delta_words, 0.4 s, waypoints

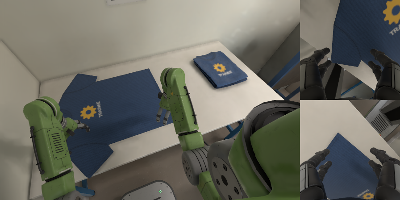R 86 651 384, 0 100 -1, -46 -1 -89, 101, tips 18 -58 147, 18 59 147, -18 59 147, -18 -59 147. L -344 651 242, 1 100 0, 46 0 89, 101, tips 18 58 147, 18 -59 147, -18 -59 147, -18 59 147. Base. Head -20 54. Camera 789, 0 81 58, 100 0 0

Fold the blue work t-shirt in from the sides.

R right 4 down 21 away 37 ccw 15 close 14t500508500i500492500m500492500r500508500 L left 36 down 21 away 17 ccw 15 close 14t500492500i500508500m500508500r500492500 B500500500
